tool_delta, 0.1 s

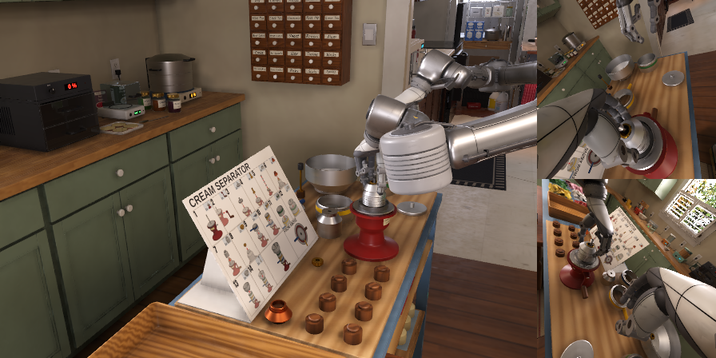R 386 412 1413, 0 100 0, -97 0 -26, 30, tips 15 28 134, 26 74 135, 7 74 136, -11 43 71. L 267 477 1190, 9 99 -7, 26 -10 -96, 52, tips 13 -16 134, 26 -85 135, 7 -84 136, -11 -46 61. Base. Camera 679, -1 35 93, 100 2 0

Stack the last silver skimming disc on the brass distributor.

R500500500500500500501t500500500i500500500m500501499r500500499 L499498503503499500485t499489499i500506500m500505499r500500500 B500500500
